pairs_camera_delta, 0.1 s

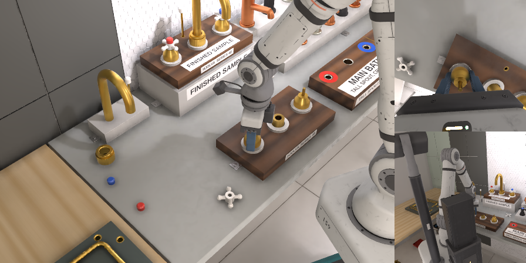R 138 19 1154, 3 70 71, 25 -69 67, 42. Base. Camera 894, -3 -70 -71

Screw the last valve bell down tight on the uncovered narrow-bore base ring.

position x=+0 y=-1 z=-1 rotation rx=+0.3 ry=+8.4 rz=+8.6 grip=-10 | base forward=+0 left=+0 turn_left=+0.0
